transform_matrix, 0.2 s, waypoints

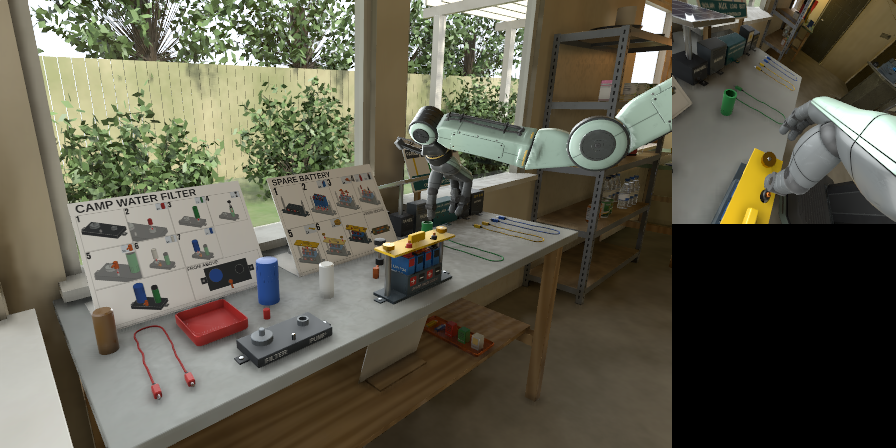R 735 -31 194, 7 0 -100, -31 -95 -2, 74, tips 20 10 149, 31 103 150, 9 103 150, -13 49 79. Base. Camera 304 1008 481, 59 -76 -28, -79 -61 -1
matrix: 0.947 -0.312 0.072 0.735 -0.313 -0.950 -0.005 -0.031 0.070 -0.018 -0.997 0.194; gripper: 0.074; thumb: 0.020 0.010 0.149; index: 0.031 0.103 0.150; middle: 0.009 0.103 0.150; ring: -0.013 0.049 0.079
base: 0.000 0.000 0.000

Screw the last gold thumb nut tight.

matrix: 0.958 -0.261 0.116 0.732 -0.262 -0.965 -0.006 -0.032 0.113 -0.025 -0.993 0.207; gripper: 0.080; thumb: 0.020 0.006 0.149; index: 0.031 0.105 0.150; middle: 0.008 0.105 0.150
